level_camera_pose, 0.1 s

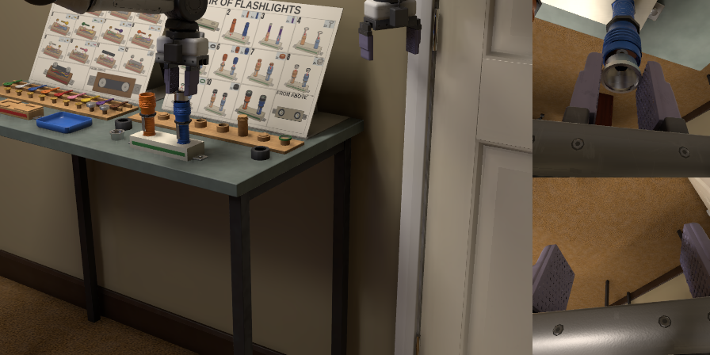R 250 402 1776, 3 100 1, 94 -3 35, 94. L -179 465 1729, -6 99 -12, 91 0 -42, 32. Base. Camera 609, 0 36 93, 100 1 0
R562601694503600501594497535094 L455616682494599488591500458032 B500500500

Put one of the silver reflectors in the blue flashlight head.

L455617683494599488591500458000
